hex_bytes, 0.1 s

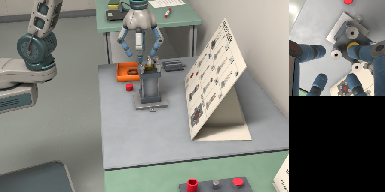R -32 550 1239, 0 100 0, 100 0 -7, 58, tips 0 -39 157, 38 0 157, 0 38 158, -38 0 158. Base. Camera 767, -2 51 86, 100 4 0

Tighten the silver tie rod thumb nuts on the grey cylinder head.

8178107DF8018008719168007EC80081A8008018008198017E8800801800800800
